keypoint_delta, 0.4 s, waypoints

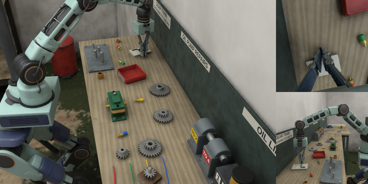R 27 783 1414, 0 100 1, -89 0 -46, 5. Base. Camera 814, 0 60 80, 100 0 0

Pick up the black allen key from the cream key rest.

R501497501496499499505499501 B500500500
